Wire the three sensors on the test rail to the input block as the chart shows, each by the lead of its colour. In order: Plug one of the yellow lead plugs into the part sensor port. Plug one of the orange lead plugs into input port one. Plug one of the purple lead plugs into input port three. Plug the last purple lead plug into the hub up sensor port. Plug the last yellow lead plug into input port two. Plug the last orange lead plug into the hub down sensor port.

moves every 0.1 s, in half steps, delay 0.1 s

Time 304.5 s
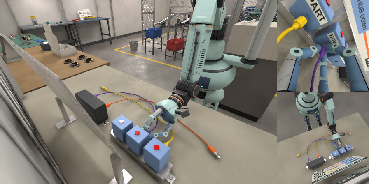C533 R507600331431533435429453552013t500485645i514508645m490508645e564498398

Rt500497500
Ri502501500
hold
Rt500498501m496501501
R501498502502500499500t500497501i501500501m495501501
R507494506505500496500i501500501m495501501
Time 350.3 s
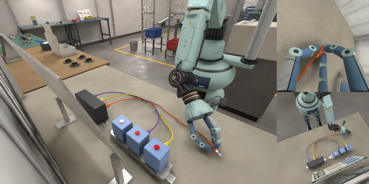C533 R559601321528556422428459444013t500485646i510506645m486509646e564489405

hold
hold
R500500500
hold
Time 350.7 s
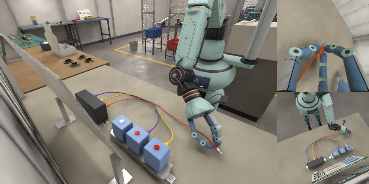C533 R559600321529556422428458444013t500485646i510506645m487509647e564488405

R499498503
R491496505500504500500
R481490512500510500500
R467480521500518500500
R455470528500526500500
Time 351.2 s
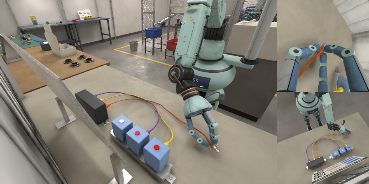C533 R555597323523556420424459450013t500485646i510506645m487509647e564486408

R443468535500534500500
R432472541500540500500
R426480546500544500500
R423486549501546502500
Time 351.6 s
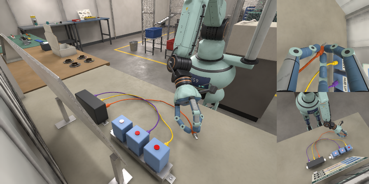C533 R538591333495555417412459477013t500485646i510506645m487509647e565478414

R419494551501546502500
R419498551500546500500
R418502549500546500500t500504498i499500499m503497498
R421506546499544503500t500505498i498499499m504497498
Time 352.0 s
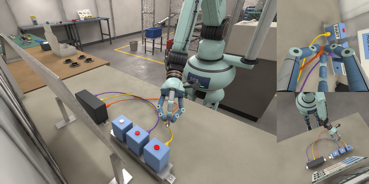C533 R522590343472556422409459504012t500485646i510506645m487509647e563476418

R426512542501542502500
R430514536500538500500m504496498
R440518523500532500500
R449520511501528502500
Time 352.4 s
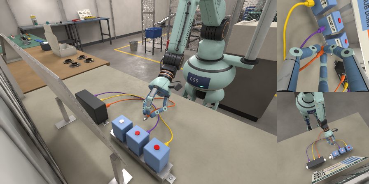C533 R506593351451555432413459528011t500486646i508505644m487510646e561479418

R461518498501520502500
R473516491500514500500
R483510489500510500500t500503499i501500501m503495498
R490506491i501501501m502496499
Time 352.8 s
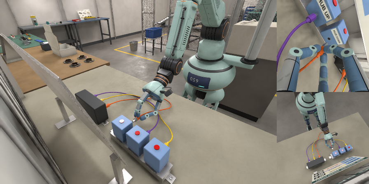C533 R499597350444555439418458538011t500486646i508505644m487510646e559483415

hold
R499500498
Rt500503499m503496498
hold
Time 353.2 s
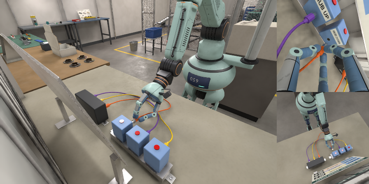C533 R499597349443555439418458539012t500486646i509506645m487509647e559483414

hold
R497502497
R495502493
R492502490498498501500
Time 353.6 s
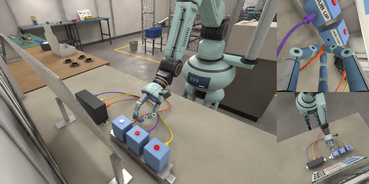C533 R498597348443555439418458539012t500486646i509506645m487509647e559484414

R491502488499496503500
R489502489
R492500490500498500500
R493498494
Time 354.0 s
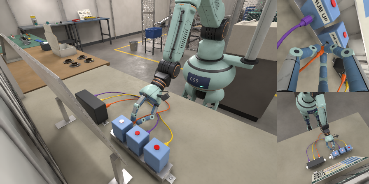C533 R496598346444555438417458537012t500486646i509506645m487509647e558485413

R497498497
hold
R499500498
hold
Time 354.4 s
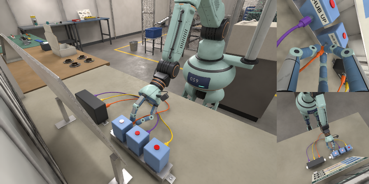C533 R496597346444555438417458537012t500486646i509506645m487509647e558485413

hold
R500502500493500505500
R500502500487500511500t500504498m503497498
R500502500484500515500i500499499m504497498
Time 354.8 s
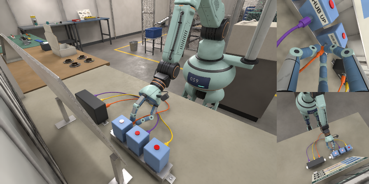C533 R496597346442550435419456539012t500486646i509506645m487509647e557487413

R501502502484500515500
R500504500484500515500
R500504500486500514500
R500502500492500507500
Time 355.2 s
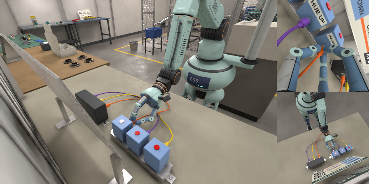C533 R496597346438536430424453544011t500486646i509505644m487510646e554493410

hold
R497500499498500501500
hold
hold
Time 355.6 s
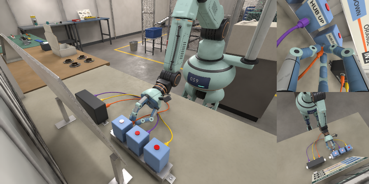C533 R496597346437534430424453545011t500486646i509505644m487510646e554493410

R496502501500488500500t500505498i498499499m506495497
R493502505500478500500i497499499m507494497
R491500505500484500500t500506497i496498498m508494496
R496500500500498500500t500507496i496498498m509493495
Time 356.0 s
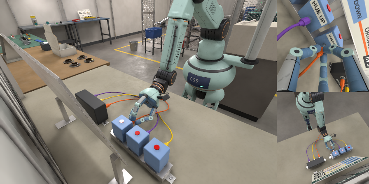C533 R495597346445534424420453537008t500487645i506503642m488510646e550494413

R505500490500522500500t500506497i498499499m507493496
R511500485500540500500t500506497i498499499m507492495
R508500488500530500500m508491495
Rt500507497
